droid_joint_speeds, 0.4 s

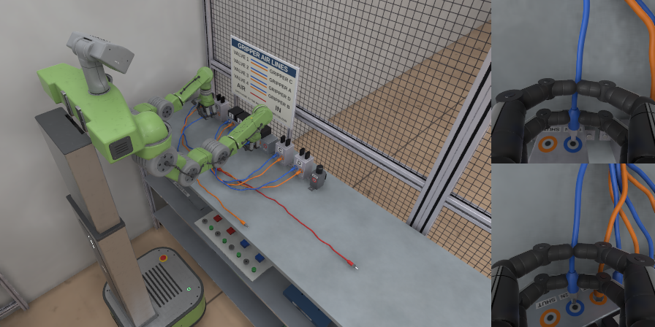R joints -8 37 30 34 161 123 60, 642 -17 41, -5 39 -92, 3 92 39, 0, tips 19 -7 129, 18 7 131, -18 10 128, -18 -12 129. L joints 10 38 30 36 50 -135 -50, 640 300 41, -5 0 -100, 0 100 0, 0, tips 18 10 131, 18 -4 131, -18 -9 129, -18 13 129. Torso joints 712. Base. Camera -293 -1065 1217, 49 55 -68, 75 -66 1

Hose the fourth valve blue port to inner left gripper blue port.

[0.00, 0.15, -0.12, -0.08, 0.03, -0.08, 0.04, 1.00, 0.000, 0.000, 0.000, 0.000, 0.000, 0.000, 0.000, 0.000, 0.000, 0.000, 0.000, 0.000, -0.01, 0.15, -0.13, -0.07, -0.06, 0.10, -0.06, 1.00, 0.000, 0.000, 0.000, 0.000, 0.000, 0.000, 0.000, 0.000, 0.000, 0.000, 0.000, 0.000, 0.000, 0.000, 0.000, 0.000]
